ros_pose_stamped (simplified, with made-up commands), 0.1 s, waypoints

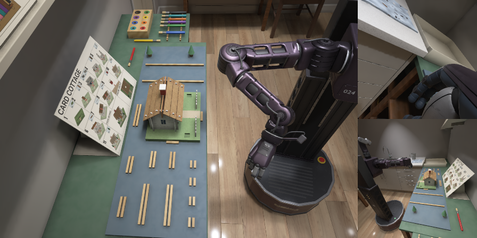R 467 -301 101, 14 -1 -99, 92 -38 14, 17, tips 13 25 104, 20 54 105, 5 54 105, -8 34 56, -18 33 50. Base. Camera 873 -428 877, -57 -19 -80, -26 96 -5
pose: {position: {x: 0.4673, y: -0.3014, z: 0.1005}, orientation: {x: 0.828, y: 0.556, z: 0.056, w: 0.045}}
gripper: {position: 0.0167}
thumb: {thumb_x: 0.0128, thumb_y: 0.0247, thumb_z: 0.1042}
index: {index_x: 0.0195, index_y: 0.0540, index_z: 0.1050}
middle: {middle_x: 0.0049, middle_y: 0.0539, middle_z: 0.1051}
ring: {ring_x: -0.0085, ring_y: 0.0339, ring_z: 0.0557}
little: {little_x: -0.0182, little_y: 0.0327, little_z: 0.0500}
base: {forward: 0.0000, left: 0.0000, turn_left: 0.000}

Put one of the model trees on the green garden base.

pose: {position: {x: 0.4665, y: -0.3015, z: 0.0906}, orientation: {x: 0.829, y: 0.556, z: 0.051, w: 0.043}}
gripper: {position: 0.0169}
thumb: {thumb_x: 0.0130, thumb_y: 0.0247, thumb_z: 0.1042}
index: {index_x: 0.0196, index_y: 0.0545, index_z: 0.1052}
middle: {middle_x: 0.0049, middle_y: 0.0537, middle_z: 0.1050}
ring: {ring_x: -0.0085, ring_y: 0.0339, ring_z: 0.0558}
little: {little_x: -0.0178, little_y: 0.0327, little_z: 0.0497}
base: {forward: -0.0004, left: -0.0001, turn_left: 0.001}
